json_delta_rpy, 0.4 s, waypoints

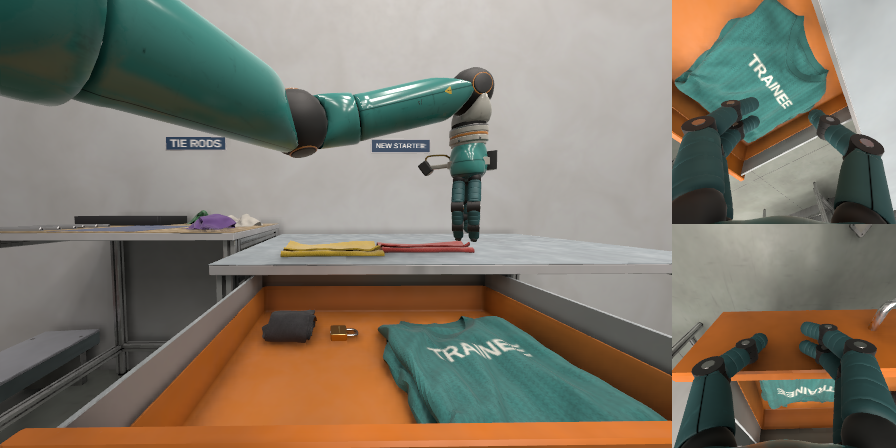R 450 -147 101, 15 13 -98, -61 79 1, 36, tips 0 -27 145, 12 26 146, -12 25 146. L 640 85 248, 10 -1 -99, 99 1 10, 55, tips 0 37 146, 12 -35 147, -12 -36 147. Base. Head 34 3. Camera 163 51 276, 82 57 -5, 57 -82 0

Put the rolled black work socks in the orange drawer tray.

{"right": {"position": {"x": 14.8, "y": 11.4, "z": 0.9}, "rotation": {"roll": 0.2, "pitch": -0.3, "yaw": -0.3}, "grip": 0.29, "thumb": {"thumb_x": 0.0, "thumb_y": -0.6, "thumb_z": 0.0}, "index": {"index_x": 0.0, "index_y": 0.5, "index_z": -0.2}, "middle": {"middle_x": 0.0, "middle_y": 2.1, "middle_z": 0.2}}, "left": {"position": {"x": 0.2, "y": 0.5, "z": -0.4}, "rotation": {"roll": 0.0, "pitch": 0.1, "yaw": 0.1}, "thumb": {"thumb_x": 0.0, "thumb_y": 0.0, "thumb_z": 0.2}, "index": {"index_x": 0.0, "index_y": -0.4, "index_z": 0.0}, "middle": {"middle_x": 0.0, "middle_y": 0.2, "middle_z": 0.2}}, "base": {"forward": 0.0, "left": -0.2, "turn_left": 0.0}, "head": {"pan": -0.1, "tilt": 0.0}}
